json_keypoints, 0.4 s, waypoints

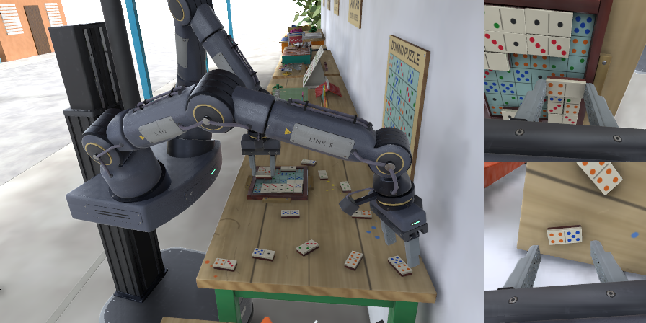R 716 -197 50, 18 13 -97, -56 83 0, 61. L 335 91 45, -3 15 -99, -98 -20 0, 46. Base. Camera 660 -826 518, -36 84 -41, 93 36 -8
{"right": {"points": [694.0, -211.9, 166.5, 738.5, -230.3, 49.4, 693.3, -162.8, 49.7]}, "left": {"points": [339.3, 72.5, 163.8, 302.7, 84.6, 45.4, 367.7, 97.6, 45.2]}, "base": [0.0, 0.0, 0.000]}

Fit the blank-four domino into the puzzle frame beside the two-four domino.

{"right": {"points": [692.6, -211.8, 145.2, 737.1, -230.2, 28.0, 691.9, -162.7, 28.4]}, "left": {"points": [339.6, 73.2, 154.4, 307.8, 86.3, 36.0, 363.2, 97.4, 35.9]}, "base": [-0.1, -0.2, 0.000]}
